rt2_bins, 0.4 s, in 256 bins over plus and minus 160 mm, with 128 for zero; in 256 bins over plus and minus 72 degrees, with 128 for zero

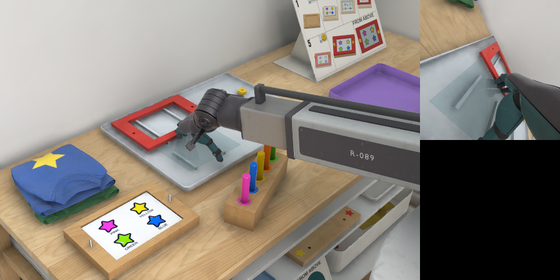R 717 1 24, -3 -39 -92, 100 0 -3, 93, tips 15 -22 116, 21 119 110, 4 118 116, -13 113 115, -28 107 94. Base. Camera -114 811 842, 58 -59 -56, -70 -72 3

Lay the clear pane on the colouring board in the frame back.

0 112 161 156 127 128 128 0 128 128 128 128 128 128 128 128 128 128 128 128 128 128 128 128 128 128
